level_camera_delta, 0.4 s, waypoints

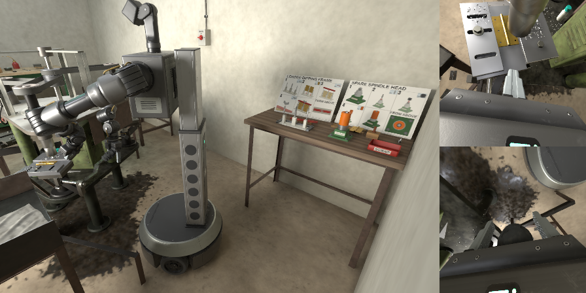R -674 703 1249, -8 99 -11, 83 1 -55, 81. L -882 627 1130, -61 76 21, 32 0 95, 0. Base. Camera 1330, 0 44 90, 100 0 0

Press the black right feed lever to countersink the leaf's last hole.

R505563524500500500500 L499501501500500500500 B500500500
